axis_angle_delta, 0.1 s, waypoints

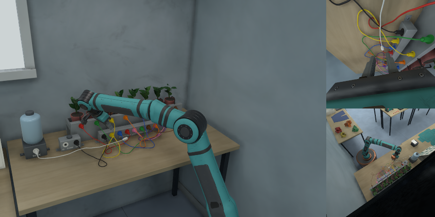R 818 194 163, 6 -54 -84, 99 11 0, 29. Camera -442 917 910, 69 -61 -40, -65 -76 5

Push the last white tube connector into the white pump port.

position: -0.8 -2.5 0.5; rotation: -0.12 0.04 -0.99 2.4
